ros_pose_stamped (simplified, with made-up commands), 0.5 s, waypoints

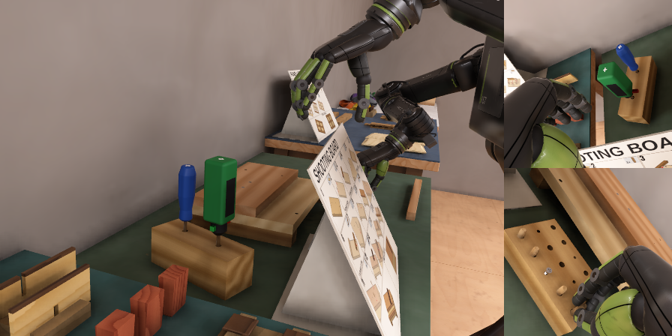R 337 -61 63, 11 3 -99, 93 36 11, 0, tips 15 38 124, 24 52 126, 6 52 125, -10 41 63, -21 39 57. L 441 396 321, 0 -1 -100, -98 -20 0, 72, tips 15 -3 125, 21 -91 126, 4 -90 125, -12 -92 122, -28 -93 108. Base. Camera 435 1087 408, 17 -95 -26, -98 -19 7
right_pose: {position: {x: 0.3374, y: -0.0613, z: 0.0634}, orientation: {x: 0.563, y: 0.824, z: 0.044, w: 0.036}}
right_gripper: {position: 0.0000}
right_thumb: {thumb_x: 0.0145, thumb_y: 0.0380, thumb_z: 0.1242}
right_index: {index_x: 0.0239, index_y: 0.0525, index_z: 0.1256}
right_middle: {middle_x: 0.0064, middle_y: 0.0524, middle_z: 0.1253}
right_ring: {ring_x: -0.0098, ring_y: 0.0409, ring_z: 0.0633}
right_little: {little_x: -0.0209, little_y: 0.0393, little_z: 0.0571}
left_pose: {position: {x: 0.4414, y: 0.3965, z: 0.3208}, orientation: {x: 0.775, y: -0.632, z: 0.003, w: 0.001}}
left_gripper: {position: 0.0724}
left_thumb: {thumb_x: 0.0146, thumb_y: -0.0032, thumb_z: 0.1249}
left_index: {index_x: 0.0210, index_y: -0.0909, index_z: 0.1258}
left_middle: {middle_x: 0.0037, middle_y: -0.0902, middle_z: 0.1253}
left_ring: {ring_x: -0.0125, ring_y: -0.0915, ring_z: 0.1218}
left_little: {little_x: -0.0276, little_y: -0.0925, little_z: 0.1080}
base: {forward: 0.0000, left: 0.0000, turn_left: 0.000}

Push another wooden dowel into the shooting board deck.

right_pose: {position: {x: 0.4033, y: -0.0748, z: 0.1222}, orientation: {x: 0.563, y: 0.824, z: 0.049, w: 0.037}}
right_thumb: {thumb_x: 0.0149, thumb_y: 0.0408, thumb_z: 0.1234}
right_index: {index_x: 0.0232, index_y: 0.0500, index_z: 0.1248}
right_middle: {middle_x: 0.0064, middle_y: 0.0516, middle_z: 0.1250}
right_ring: {ring_x: -0.0099, ring_y: 0.0406, ring_z: 0.0636}
right_little: {little_x: -0.0210, little_y: 0.0393, little_z: 0.0575}
left_pose: {position: {x: 0.4411, y: 0.3968, z: 0.3210}, orientation: {x: 0.775, y: -0.632, z: 0.003, w: 0.000}}
left_thumb: {thumb_x: 0.0146, thumb_y: -0.0031, thumb_z: 0.1249}
left_index: {index_x: 0.0209, index_y: -0.0911, index_z: 0.1258}
left_middle: {middle_x: 0.0037, middle_y: -0.0903, middle_z: 0.1253}
left_ring: {ring_x: -0.0125, ring_y: -0.0917, ring_z: 0.1218}
left_little: {little_x: -0.0275, little_y: -0.0920, little_z: 0.1081}
base: {forward: -0.0001, left: 0.0001, turn_left: 0.000}
